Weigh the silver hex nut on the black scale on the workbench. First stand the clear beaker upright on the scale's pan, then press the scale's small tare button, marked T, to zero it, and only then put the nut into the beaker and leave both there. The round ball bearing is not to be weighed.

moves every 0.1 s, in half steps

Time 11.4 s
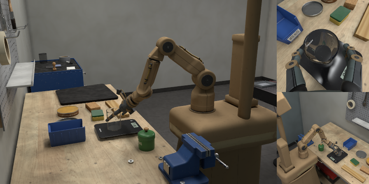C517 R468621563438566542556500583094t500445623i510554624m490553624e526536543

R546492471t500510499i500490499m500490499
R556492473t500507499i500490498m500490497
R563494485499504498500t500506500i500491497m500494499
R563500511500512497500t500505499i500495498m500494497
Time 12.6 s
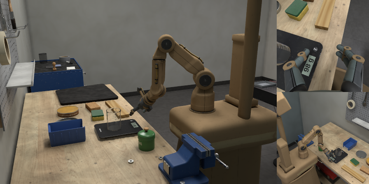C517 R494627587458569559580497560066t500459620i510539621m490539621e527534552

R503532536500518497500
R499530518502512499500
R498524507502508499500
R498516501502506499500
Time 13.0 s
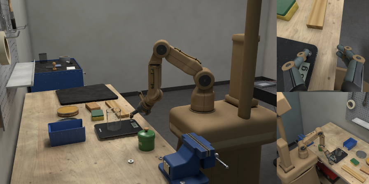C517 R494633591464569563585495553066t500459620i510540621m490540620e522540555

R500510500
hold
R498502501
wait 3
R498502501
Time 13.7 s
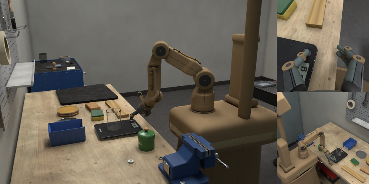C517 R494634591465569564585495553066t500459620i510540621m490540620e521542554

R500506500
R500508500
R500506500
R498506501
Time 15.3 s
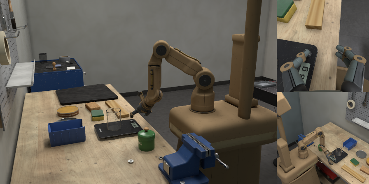C517 R494631591465568565587498549059t500462616i510535616m490535616e522541554

R500442500497518515500i500489491m500489491
R500436497497522518500t500507494i500490495m500490495
R501436489495522519500t500503497i500493498m500493498
R506446467491518518500t500502499
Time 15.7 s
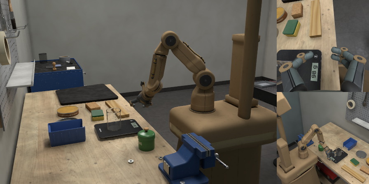C517 R495617588466566567593513534038t500472608i510524609m490524609e531531551

R510458443486514514500t500504500
R514478422483508508500t500506500i500500499m500500499
R520494410483500504500t500507499i500499499m500499499
R522500403480496501500t500501500i500499500m500499500
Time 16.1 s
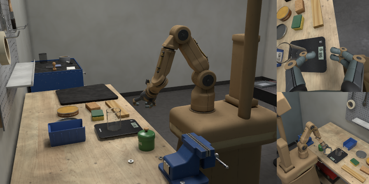C517 R499613570464572560593522529030t500478607i510522608m490522608e540524543

R521500401479498499500
R520500404476498499500t500502499i500496499m500496499
R520502404473500501500t500501500i500499500m500499500
R520502404470502501500i500501501m500501501
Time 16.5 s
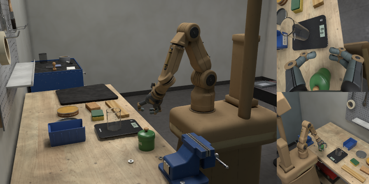C517 R505613548463581546593528525028t500478607i510520608m490520608e548522538

R520500404469502499500t500499501i500502501m500502501
R520500404466504496500
R519502405465508495500
R517502407465510495500
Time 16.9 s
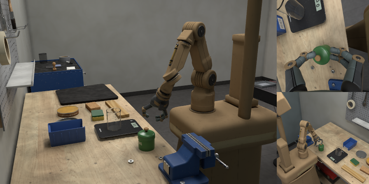C517 R510613526466590527594532513030t500477608i510522609m490522609e553521535

R517500409467512494500
R518500411467514491500
R516504415467514491500
R514510425470516488500
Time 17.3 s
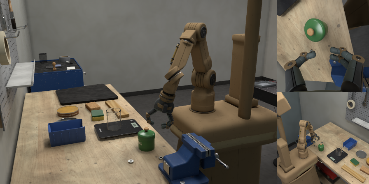C517 R514613507473596509596527495030t500477608i510522609m490522609e554521532

R511518434475520484500
R508530450482524481500
R504540466487526480500
R501548482489528480500
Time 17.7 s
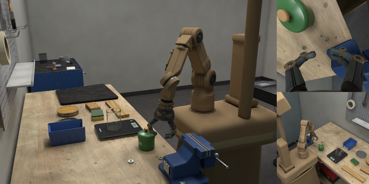C517 R516620497487599501596513475030t500477608i510522609m490522609e549526526

R499552493493526482500
R499546498496524485500
R497538500496520488500
R497528503498514491500
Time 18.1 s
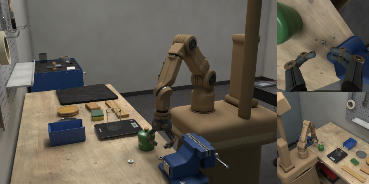C517 R517630496498600500591502459030t500477608i510522609m490522609e542532521

R498518501499508496500
R500508503499504498500
R500504503499502498500
R498502501
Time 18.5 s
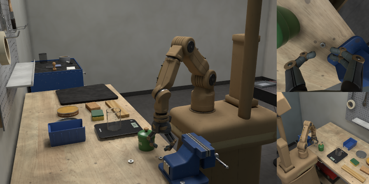C517 R517632496500600499590500456030t500477608i510522609m490522609e540534520

hold
hold
R498512501
R499526498502500499500
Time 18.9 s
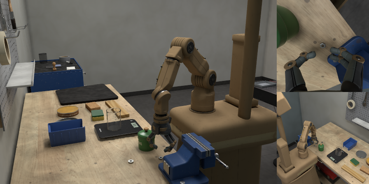C517 R517634496500600499590500456030t500477608i510522609m490522609e539534520

R499534498
R500536500
R498530501
R498522501
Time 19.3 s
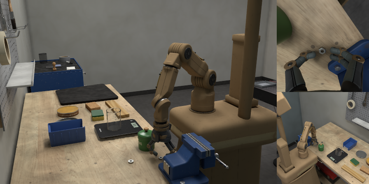C517 R517641495500600500590500456030t500477608i510522609m490522609e537539517

R498516501
R498510501
hold
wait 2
Rt500506500i500495500m500495500
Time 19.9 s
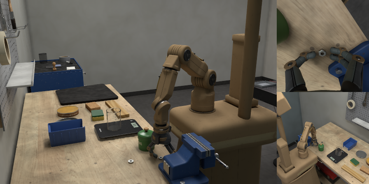C517 R517643495500600500590500456030t500477608i510522609m490522609e536541516

hold
Ri500495500m500495500
Rt500503500i500495500m500495500
Ri500495500m500495500
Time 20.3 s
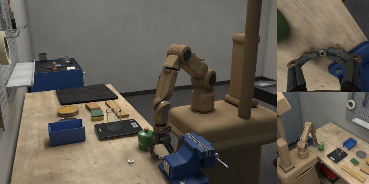C517 R517643495500600500590500456019t500483608i510517609m490517609e536541516

Rt500502500i500495500m500495500
Rt500503500i500495500m500495500
Rt500503500i500495500m500495500
Rt500504500i500495500m500495500
Rt500500499i500499499m500500499
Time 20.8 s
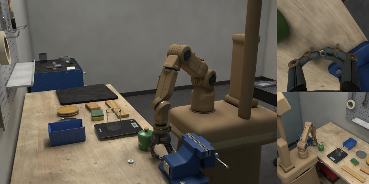C517 R517643495500600500590500456011t500485609i510511610m490511610e536541516

Rt500502498i500498499m500499499
Rt500503497i500498498m500498498
Rt500504498i500497498m500497499
Ri500496498
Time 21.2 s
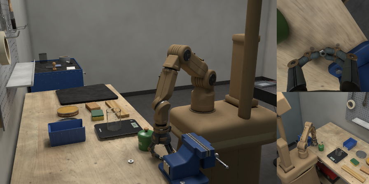C517 R517643495500600500590500456011t500486608i510511609m490511609e536541516

hold
hold
R498486501
R498466501
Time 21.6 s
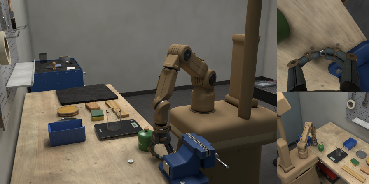C517 R517642495500600500590500456011t500486608i510511609m490511609e536540516

R500444503
R498426504500502500500
R493418508500504500500
R488416514500506500500
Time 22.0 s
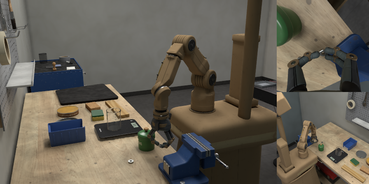C517 R516627496500600500589500454010t500486608i510511609m490510609e542531522

R480420526502512499500
R470426539502518499500
R459438554502524499500
R450452566502532499500
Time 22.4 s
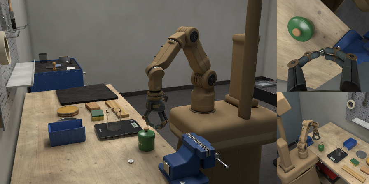C517 R510610504500600500582500443010t500486608i510511609m490510609e545525532

R444468574500536500500
R442482578501536502500
R440492582503536500500
R438498583503536500500
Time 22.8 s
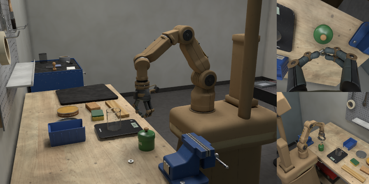C517 R498605520501600499564499423010t500486608i510511609m490510609e541524539

R435500585501536502500t500503499m500496498
R435500588501534502500
R433498590503534500500
R433498590503532500500
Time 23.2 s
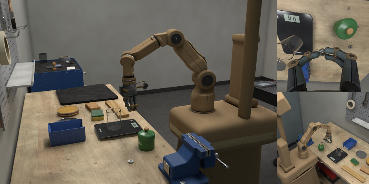C517 R484605539501600499542499409010t500485608i510510609m490510609e533529545

R433500590501530502500
R435502588501528502500
R438504583503524503500
R443510576503518503500
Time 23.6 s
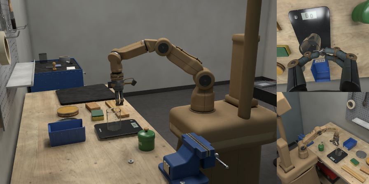C517 R470605557500600499523499403010t500485608i510510609m490510609e522540554

R460524555503514500500
R477536532503508500500
R488536514501504502500
R495528504
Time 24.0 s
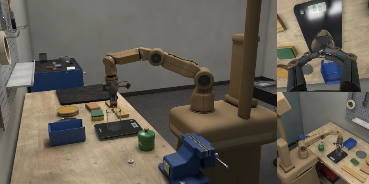C517 R464612565501600500516500401010t500485608i510510609m490510609e517550558

R498522501
R498520501
hold
hold
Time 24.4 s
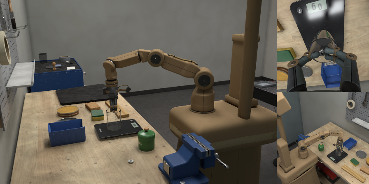C517 R464616565500600500516500401010t500485608i510510609m490510609e516551558

R498500501
hold
Rt500502499i500498498m500498498
Rt500501500i500499500m500499500
Rt500499500i500501500m500501500
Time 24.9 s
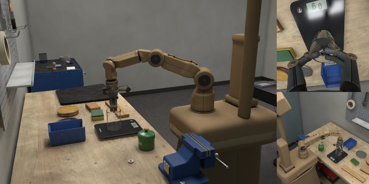C517 R464616565500600500516500401011t500485608i510511609m490510609e516551558

Rt500498500i500502500m500502500
Rt500497500i500502500m500502500
Rt500497500i500504500m500504500
Ri500505500m500505500
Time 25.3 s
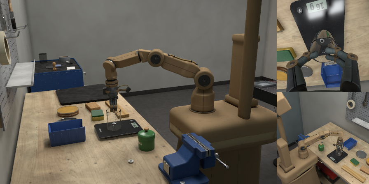C517 R464615565500600500516500401015t500483608i510513609m490512609e516551558

Rt500499500
hold
hold
hold
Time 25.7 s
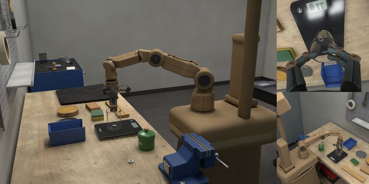C517 R464615565500600500516500401020t500482608i510517609m490516609e516551558

hold
R500484500t500496500i500505500m500505500
R500468500501500502500t500490500i500510500m500511500
R500462500510498502500t500485502i500515502m500516502
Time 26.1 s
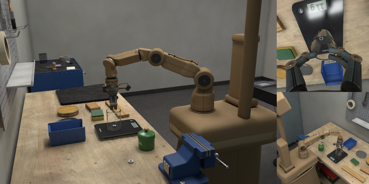C517 R464612565499600500516500401027t500478608i510520609m490520610e517549557

R502462499519496505500t500484507i500518509m500518509
R500462497528494506500t500486510i500512509m500512509
R502460496532494505500i500507507m500507507
R504464492534492504500i500505504m500504504
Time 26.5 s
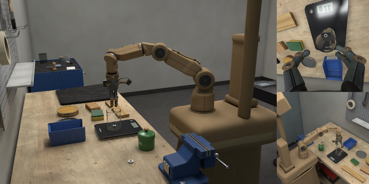C517 R465603564495598519519520404062t500461617i510537618m490537618e520543552

R504468486534490504500t500499502m500503502
R509470480532488505500
R513472474532484505500
R515472470531482503500
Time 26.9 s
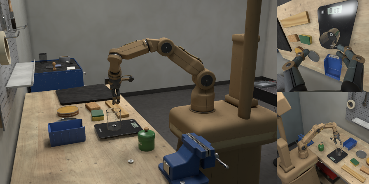C517 R466596560488590543527544414066t500460620i510541620m490540620e525536544

R516474466528480503500t500499500
R516478466527478504500
R518480468525478503500
R516484472522480502500
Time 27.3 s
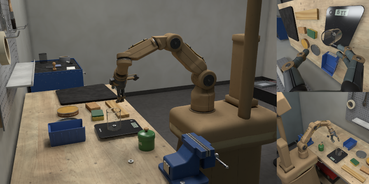C517 R470590553477578558538562431067t500459620i510541621m490540620e532531537

R512488477518482503500
R509490485513488503500
R504494492508492501500
R500498497
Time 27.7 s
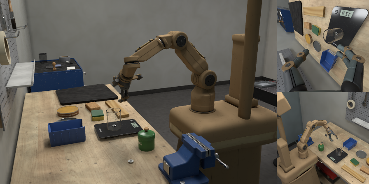C517 R472588549468571563543570443067t500459620i510541621m490540620e535529535

hold
R500500503500500500500
hold
R498500501
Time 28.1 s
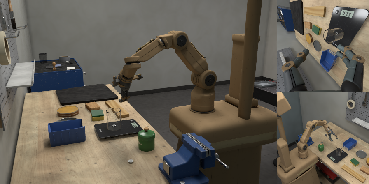C517 R472588549468571563543570443067t500459620i510541621m490540620e536529535

hold
hold
hold
hold
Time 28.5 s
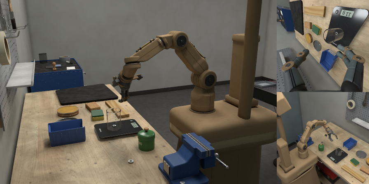C517 R472588549468571563543570443067t500459620i510541621m490540620e536529534

hold
hold
hold
hold
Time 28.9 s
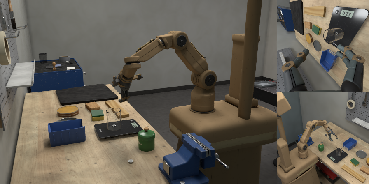C517 R472588549468571563543570443067t500459620i510541621m490540620e536529534

done
